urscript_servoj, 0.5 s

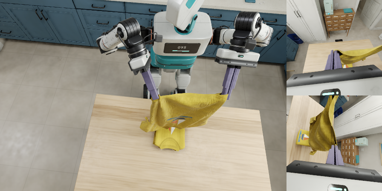R joints 127 34 -65 67 96 -96 -47, 551 -175 513, 64 37 -68, 76 -15 63, 3. L joints 138 15 -80 59 91 -97 44, 554 90 527, 71 -10 -70, -7 -100 7, 2. Torso joints 314. Base. Camera 831 -217 1155, -40 0 -92, -1 100 0
servoj([2.2244, 0.5894, -1.1425, 1.1686, 1.6687, -1.6708, -0.8179]) # right
rq_move(250) # right
servoj([2.4110, 0.2631, -1.3933, 1.0244, 1.5826, -1.6916, 0.7684]) # left
rq_move(251) # left
set_torso([0.314])
set_base([0.000, 0.000, 0.0000])

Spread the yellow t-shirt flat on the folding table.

servoj([2.2543, 0.5390, -1.1488, 1.0685, 1.6652, -1.7085, -0.9054]) # right
rq_move(255) # right
servoj([2.4074, 0.2770, -1.3913, 1.0498, 1.5859, -1.6961, 0.7862]) # left
rq_move(255) # left
set_torso([0.315])
